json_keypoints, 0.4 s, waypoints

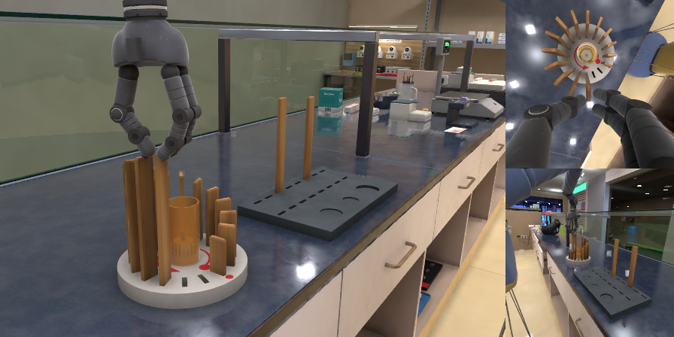R 667 344 262, -6 -1 -100, -97 -22 6, 11, tips 0 -18 176, 15 15 178, -15 16 178. Base. Camera 222 863 423, 46 -84 -28, -87 -49 2
{"arm": {"points": [674.5, 344.9, 381.7, 682.3, 347.5, 261.0, 652.6, 340.6, 262.8], "thumb": [0.0, -17.9, 176.3], "index": [15.2, 14.8, 178.1], "middle": [-15.2, 15.5, 178.1]}, "base": [0.0, 0.0, 0.000]}

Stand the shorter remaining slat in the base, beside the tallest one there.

{"arm": {"points": [673.4, 332.7, 408.1, 688.1, 336.9, 287.3, 647.2, 327.5, 289.3], "thumb": [0.0, -23.7, 176.2], "index": [15.2, 21.7, 178.1], "middle": [-15.2, 22.4, 178.2]}, "base": [0.0, -0.1, 0.000]}
